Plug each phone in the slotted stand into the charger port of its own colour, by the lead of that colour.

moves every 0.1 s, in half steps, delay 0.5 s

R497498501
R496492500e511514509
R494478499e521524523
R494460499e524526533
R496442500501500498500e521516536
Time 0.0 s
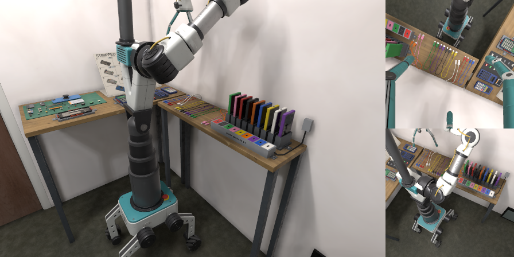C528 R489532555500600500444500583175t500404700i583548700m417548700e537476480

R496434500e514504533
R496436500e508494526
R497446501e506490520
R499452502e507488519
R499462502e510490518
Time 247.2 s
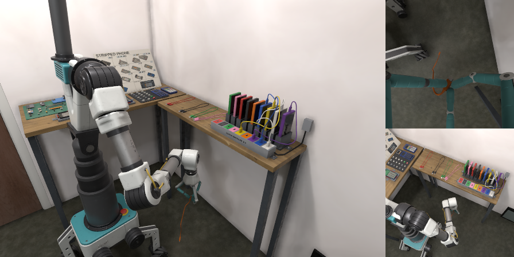C528 R498722467501600501598499482008t500488667i508506665m493506665e456629387

R496446498e488452508
R496446498e486452507
R496448498498500499500e486452507
R496454498e485454509
R497462501e484458510
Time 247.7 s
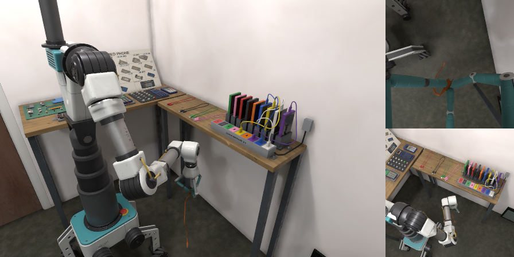C528 R498711466500600501598500482008t500488667i508506665m493506665e453618388

R498470499e485470509
R498478499e486484507
Re489496504
hold
hold
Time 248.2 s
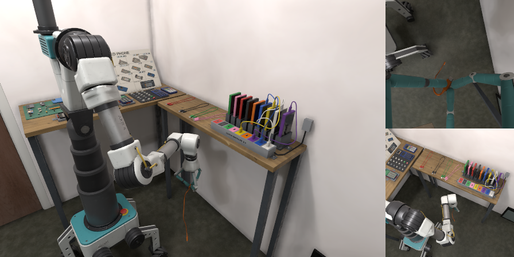C528 R497701466500600500598500482008t500488667i508506665m493506665e450609390

hold
hold
hold
hold
hold
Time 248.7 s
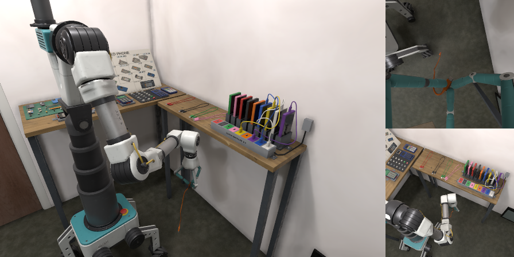C528 R497699466500600500598500482008t500488667i508506665m493506665e448607391

hold
hold
hold
hold
hold
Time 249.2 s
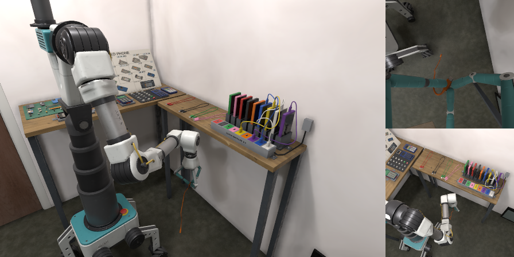C528 R497699466500600500598500482008t500488667i508506665m493506665e448607391

hold
hold
hold
hold
hold
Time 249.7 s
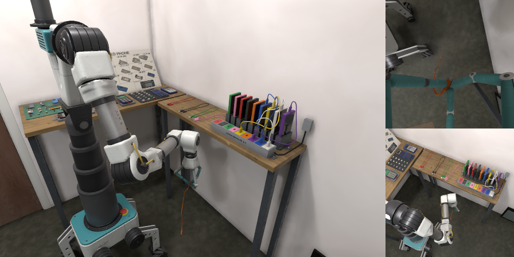C528 R497699466500600500598500482008t500488667i508506665m493506665e448607391

hold
hold
hold
hold
hold
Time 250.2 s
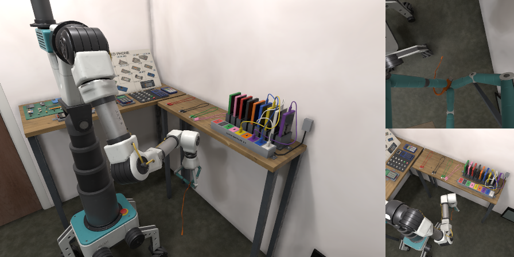C528 R497699466500600500598500482008t500488667i508506665m493506665e448607391

hold
hold
hold
hold
hold
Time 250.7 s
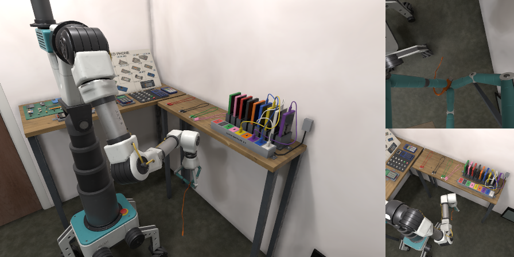C528 R497699466500600500598500482008t500488667i508506665m493506665e448607391

hold
hold
hold
hold
hold
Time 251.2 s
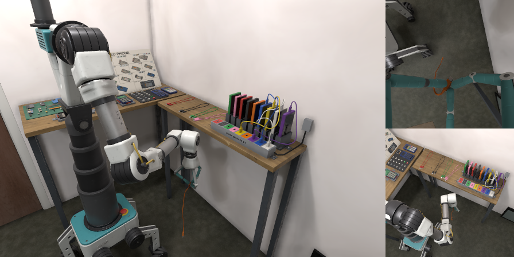C528 R497699466500600500598500482008t500488667i508506665m493506665e448607391

hold
hold
hold
R492474507500494500500
R486450516501488498500
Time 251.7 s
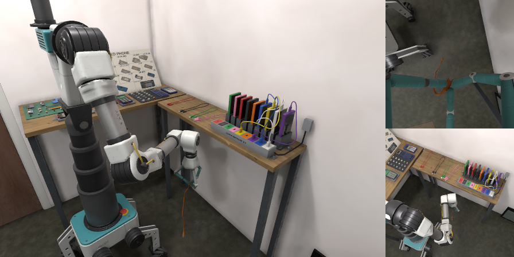C528 R497699466500600500598500482008t500488667i508506665m493506665e448607391

R480424524501480498500
R477410527499476497500
R476404529499474497500
R475402530499474497500
R475400530499474497500
R477400531499472497500
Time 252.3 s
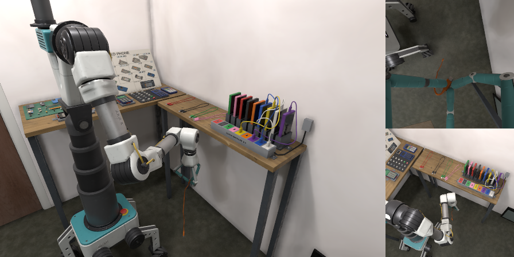C528 R496693468501600500599499487008t500488667i508506665m493506665e449606390

R475400530499472497500
R475402530499472497500e534488513
R475400530501474498500e536488518
R475400530501474498500e552480517
R474402532498474499500e572468515
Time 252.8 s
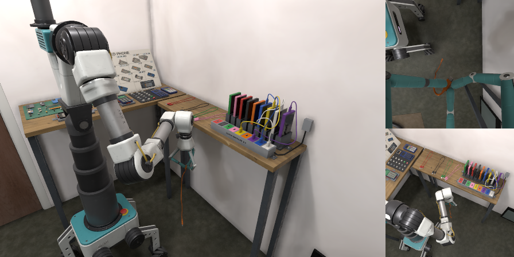C528 R491673474503600500600497506008t500488667i508506665m493506665e453605390

R474402532499474497500e589454516
R473400534499472497500e597446522
R471400535499472497500e598440527
R468396536500472500500e602432537
R467392540498470499500e606422546
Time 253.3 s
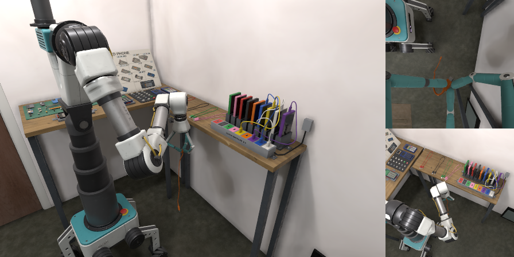C528 R487652481505600501596495526008t500488667i508506665m493506665e462602394

R466390542500470500500e605412554
R465390543499468497500e602402562
R463390543501470498500e595394565
R462390544499468497500e589386569
R462392544501470498500e580378571
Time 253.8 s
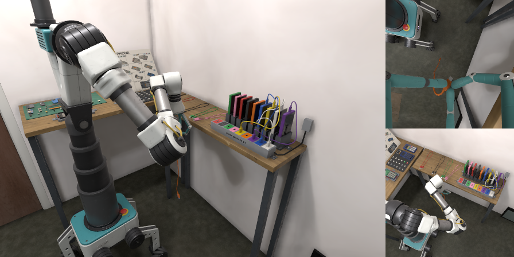C528 R481632488507600502589493545008t500488667i508506665m493506665e482590401

R461390546498468499500e572368573
R462390544498470499500e563362570
R462390544499470497500e554348569
R464390545501470498500e542342561
R464390545501468498500e530334555
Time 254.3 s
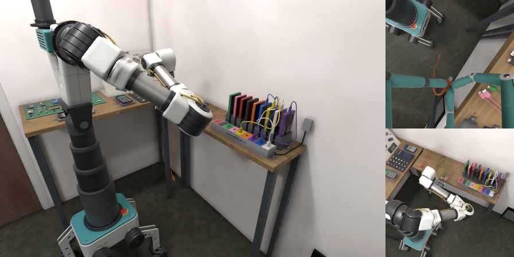C528 R474609498509599504576490564008t500488667i508506665m493506665e502568417

R464388545501468498500e518332548
R465394543499470497500e505334542
R473424530e501382522
R484458517500490500500
hold
